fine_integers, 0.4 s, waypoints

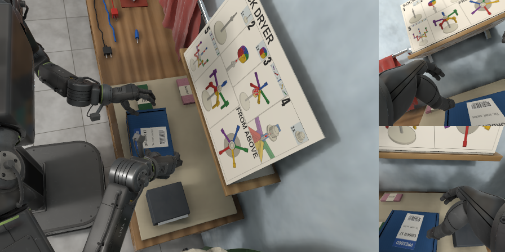R 430 -154 253, 4 58 -81, 95 -28 -15, 69, tips 13 -2 104, 20 80 105, 5 80 105, -8 34 55, -18 32 50. L 409 22 209, 63 -26 -73, -78 -22 -59, 54, tips 12 -6 104, 20 -73 105, 5 -73 105, -8 -34 55, -18 -33 50. Base. Camera 306 -408 1056, 25 37 -90, 96 -20 18
43044,-15423,25294,-21233,-15145,-5392,6950,1254,-195,10423,1976,8028,10522,499,8002,10523,-841,3376,5518,-1806,3233,4970,40876,2169,20933,-20520,17911,-10127,5436,1205,-572,10445,1973,-7266,10543,503,-7269,10471,-843,-3391,5520,-1795,-3295,5015,0,0,0

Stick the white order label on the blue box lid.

done
